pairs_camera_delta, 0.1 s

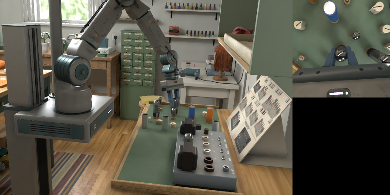R 137 34 1460, 13 99 8, -78 15 -60, 27. Base. Camera 496, 4 -96 -28

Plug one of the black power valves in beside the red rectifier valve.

position x=+0 y=-8 z=-3 rotation rx=-0.1 ry=+1.2 rz=+0.3 grip=-27 | base forward=+0 left=+0 turn_left=+0.0
